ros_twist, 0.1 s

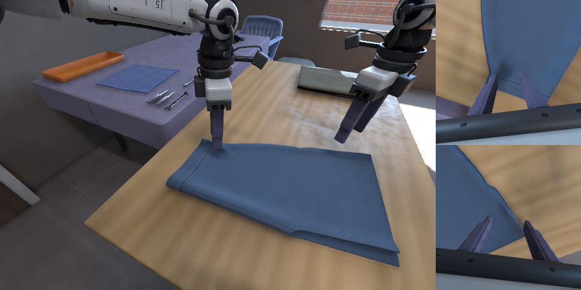R 588 -244 91, 3 -2 -100, 68 -73 3, 68. L 517 93 77, 0 0 -100, -96 -29 0, 47. Base. Head 11 42. Camera 152 16 387, 73 14 -67, 19 -98 0

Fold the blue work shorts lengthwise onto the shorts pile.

right_twist: {linear: {x: -0.006, y: 0.103, z: -0.011}, angular: {x: 0.01, y: 0.02, z: -0.61}}
right_gripper: {position: 0.068}
left_twist: {linear: {x: -0.099, y: -0.085, z: 0.011}, angular: {x: 0.00, y: 0.01, z: 0.66}}
left_gripper: {position: 0.055}
cmd_vel: {linear: {x: 0.000, y: 0.000}, angular: {z: 0.00}}
head: {pan: 0.00, tilt: 0.00}
